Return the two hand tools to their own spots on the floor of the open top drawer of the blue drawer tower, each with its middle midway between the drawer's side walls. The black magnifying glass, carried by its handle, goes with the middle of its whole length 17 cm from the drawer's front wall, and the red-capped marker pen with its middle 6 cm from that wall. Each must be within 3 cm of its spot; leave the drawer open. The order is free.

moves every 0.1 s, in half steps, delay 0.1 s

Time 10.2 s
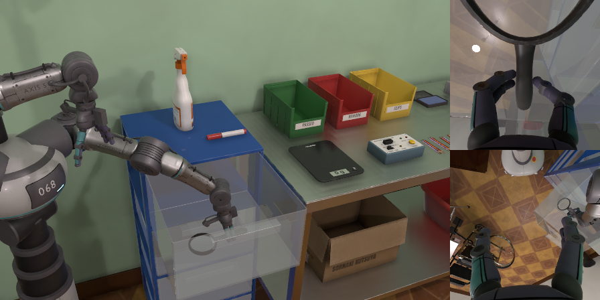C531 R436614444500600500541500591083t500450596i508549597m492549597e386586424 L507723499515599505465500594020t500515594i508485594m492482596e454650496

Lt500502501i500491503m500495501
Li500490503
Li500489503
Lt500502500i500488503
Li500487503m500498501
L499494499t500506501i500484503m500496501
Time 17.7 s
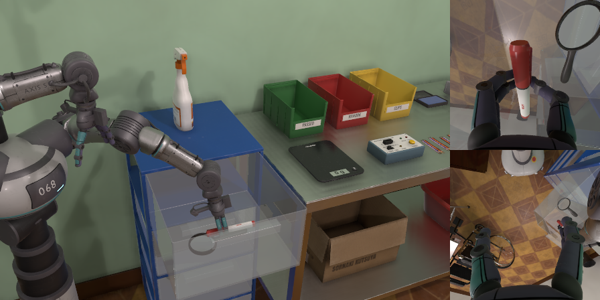C531 R436614444500600500541500591083t500450596i508549597m492549597e386586424 L502696471520598492480512597011t500509594i508486595m492488597e446626480

L500598497t500480488i500517493
L500582500
L500562500
L500540500
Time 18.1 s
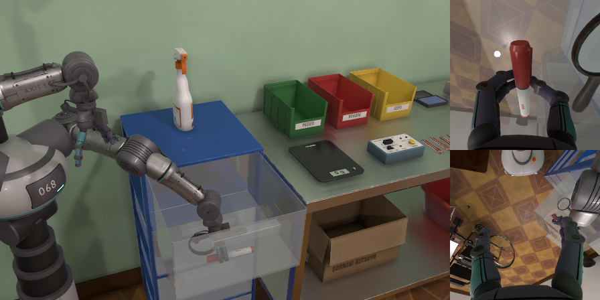C531 R436614444500600500541500591083t500450596i508549597m492549597e386586424 L502717470520598492480512597011t500509594i508486595m492488597e449643482

L500524500
L500512500t500489495i500508497m500514494
Lt500501500i500501500m500501500
Li500499500m500499500
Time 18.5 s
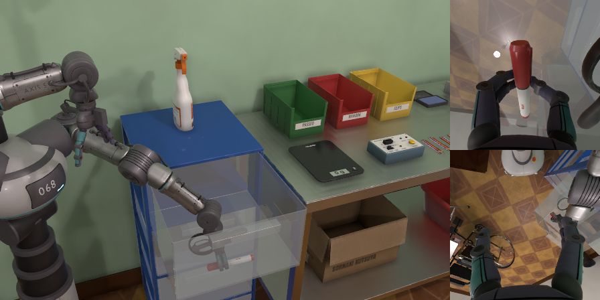C531 R436614444500600500541500591083t500450596i508549597m492549597e386586424 L502722470521598492480512597011t500509594i508486595m492488597e449650484

hold
Lt500502501
Li500500499m500501500
Lt500506501i500498500m500498499
Lt500507501i500497500
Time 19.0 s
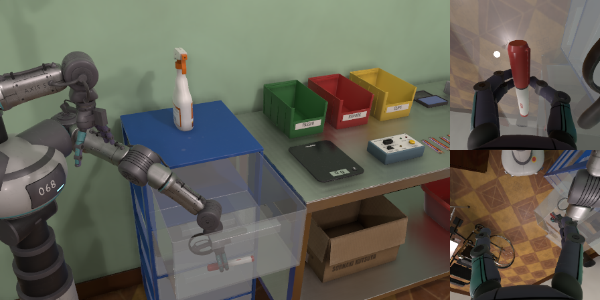C531 R436614444500600500541500591083t500450596i508549597m492549597e386586424 L503723470521598492480512597014t500509594i508483596m492485597e449650484

Lt500508502m500498499
L499502501t500508502i500499500
Lt500508502i500501500
Lt500508503i500502500m500501500
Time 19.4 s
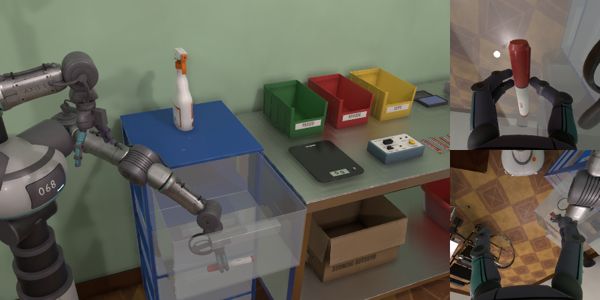C531 R436614444500600500541500591083t500450596i508549597m492549597e386586424 L503723470521598492480512597018t500511593i508480596m492483596e449650484

Lt500509503i500503500m500501500
Li500503500
Lt500509503
Lt500509503i500502500
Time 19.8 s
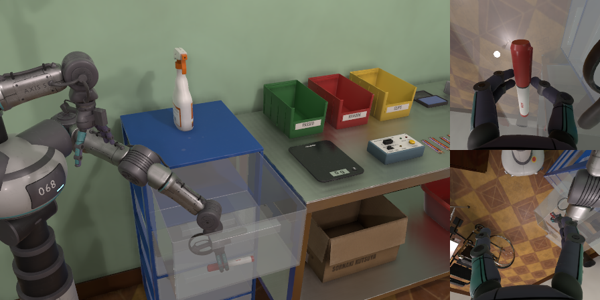C531 R436614444500600500541500591083t500450596i508549597m492549597e386586424 L503723469521598492480512597018t500512593i508483596m492483596e449650484

L499490501t500517503i500497500m500495500
L497472503t500523503i500492501m500491501e498470484
L497444503t500522500i500488501m500488500
L497416503t500510499i500487501m500488500
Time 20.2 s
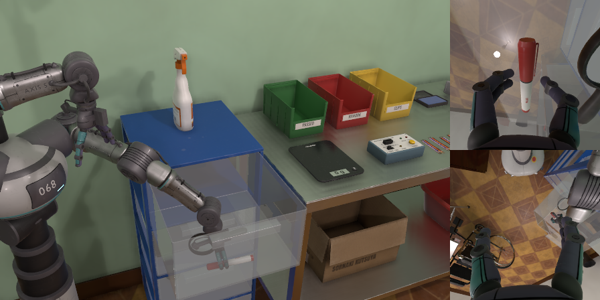C531 R436614444500600500541500591083t500450596i508549597m492549597e386586424 L502719470520598492480512597039t500529597i508480596m492478597e449647483

L494400506t500505499i500487500m500488499
L492392511t500504500i500487500m500488500
L486390514t500508500i500487500m500487500
L485390516t500510500i500487500m500487500
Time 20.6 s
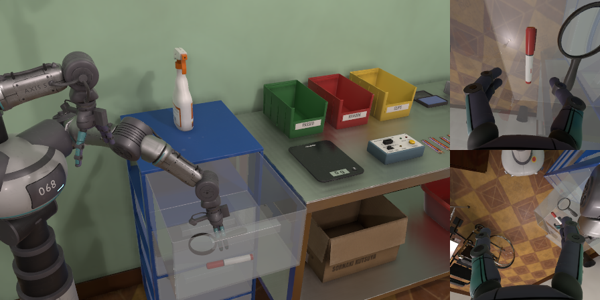C531 R436614444500600500541500591083t500450596i508549597m492549597e386586424 L501698472521598492480512597062t500538596i508465597m492464597e446628480

L483390520t500509501i500488500m500488500
L482390521t500508500e463430503
L483404520e466440509
L485422516e473452516
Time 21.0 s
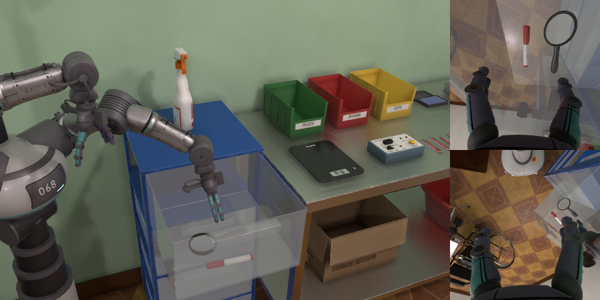C531 R436614444500600500541500591083t500450596i508549597m492549597e386586424 L497674476521598492480512597083t500549596i508451597m492451597e439610481

L489452511e483468514
hold
L500496500
hold
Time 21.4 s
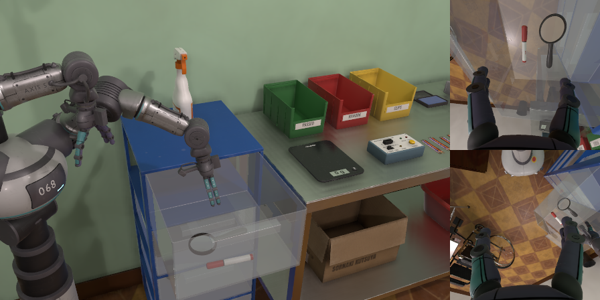C531 R436614444500600500541500591083t500450596i508549597m492549597e386586424 L495666477520598492480512597083t500551596i508451597m492450597e435603483

hold
hold
hold
hold
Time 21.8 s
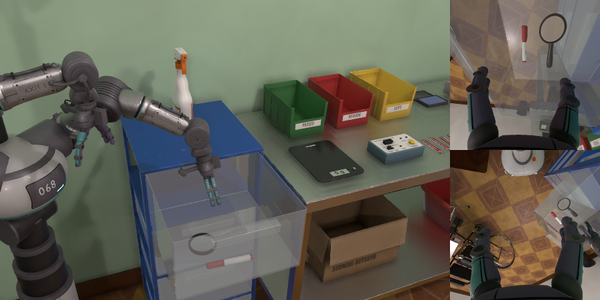C531 R436614444500600500541500591083t500450596i508549597m492549597e386586424 L495666477520598492480512597083t500551596i508451597m492450597e435603483

hold
hold
hold
hold
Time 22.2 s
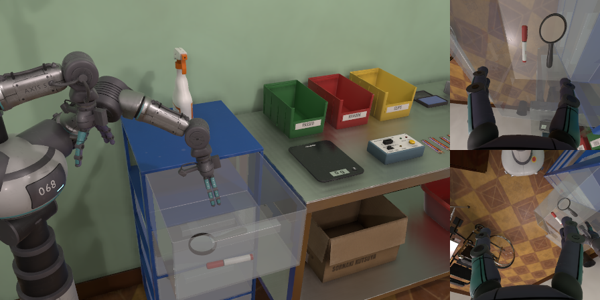C531 R436614444500600500541500591083t500450596i508549597m492549597e386586424 L495666477520598492480512597083t500551596i508451597m492450597e435603483

done
